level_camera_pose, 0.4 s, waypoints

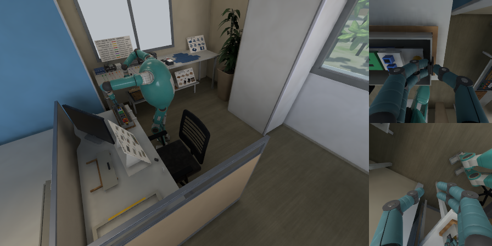R -733 925 1810, 0 100 1, 89 1 -45, 25, tips 0 -22 146, 12 21 146, -12 20 146. L -808 991 1480, 14 99 9, -49 -1 87, 6, tips 0 12 145, 12 -12 146, -12 -10 147. Base. Camera 1815, -2 66 75, 100 3 0
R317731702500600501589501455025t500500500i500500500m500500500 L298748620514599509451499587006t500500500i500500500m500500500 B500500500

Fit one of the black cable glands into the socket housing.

R317731702500600501589501455024t500501501i500501500m500501500 L298749620514599509451499587000t500488495i500509497m500510496
